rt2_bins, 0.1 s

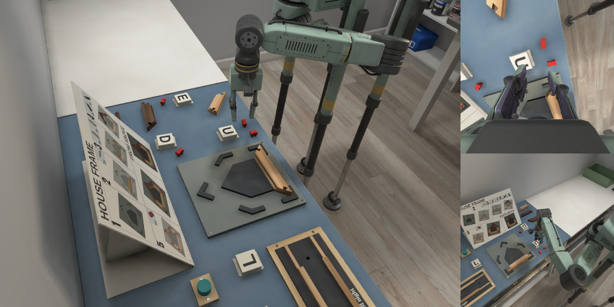R 501 212 98, 0 1 -100, -93 37 0, 40. Base. Camera 895 918 755, -32 -62 -72, -91 42 4

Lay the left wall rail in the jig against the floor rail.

0 129 110 128 128 129 120 169 128 128 128
